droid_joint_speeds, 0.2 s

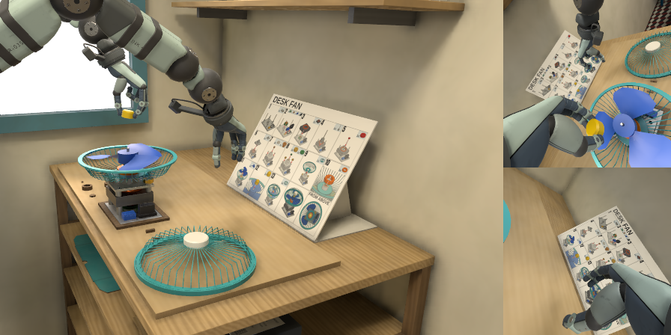R joints 134 23 11 87 1 -17 -40, 618 -241 164, 0 0 -100, 91 41 0, 59, tips 12 3 104, 20 75 105, 5 75 105, -8 34 55. L joints 157 -8 41 105 18 -24 8, 451 -52 249, -16 2 -99, -93 34 16, 20, tips 13 -22 104, 20 -55 106, 5 -53 105, -8 -36 47. Torso joints 703. Base. Camera 119 -1154 469, 50 81 -30, 86 -52 4

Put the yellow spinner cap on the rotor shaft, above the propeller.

[-0.01, -0.01, 0.00, 0.00, 0.00, 0.01, 0.00, 0.27, 0.000, 0.000, 0.000, 0.000, 0.000, 0.000, 0.000, 0.000, 0.000, 0.000, 0.000, 0.000, -0.39, -0.13, 0.04, -0.02, -0.16, 0.32, -0.36, 0.94, 0.000, 0.000, 0.000, 0.000, 0.000, 0.000, 0.000, 0.000, 0.000, 0.000, 0.000, 0.000, 0.003, 0.000, 0.000, 0.00]
